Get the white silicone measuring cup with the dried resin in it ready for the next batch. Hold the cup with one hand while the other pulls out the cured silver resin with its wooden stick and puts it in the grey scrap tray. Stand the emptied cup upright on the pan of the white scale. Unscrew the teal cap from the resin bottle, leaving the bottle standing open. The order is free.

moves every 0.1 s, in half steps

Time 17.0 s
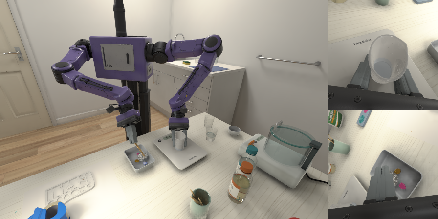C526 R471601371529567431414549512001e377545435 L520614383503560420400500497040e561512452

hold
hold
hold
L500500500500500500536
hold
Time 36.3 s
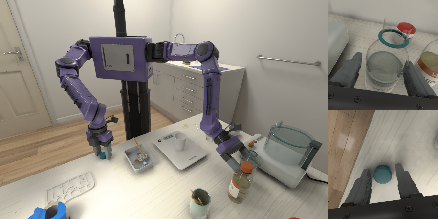C526 R436622375500600500595500468045e383540434 L581608344552538424418499443076e550519434

hold
L500500500
hold
hold
hold
R499492502 L493496507
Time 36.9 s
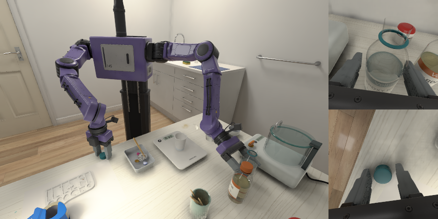C526 R436622375500600500595500468045e383540434 L581608344552538424418499443076e549519434

R499482502 L486490517
R497462505 L475478536
R495442511 L463464555
R490424520 L453446570e533446557
R487412527 L448434574e526434557
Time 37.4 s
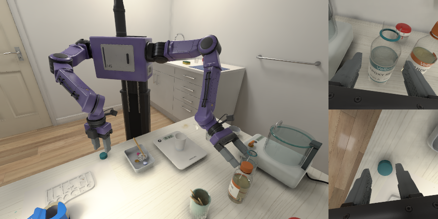C526 R435612377500600500595500468045e378535433 L575602353552538424418499443076e554513441

R484414532 L449424569e512424548
R483422534 L457424560
R486442529 L469438544
R489460521 L482456531
R494478513 L491476518
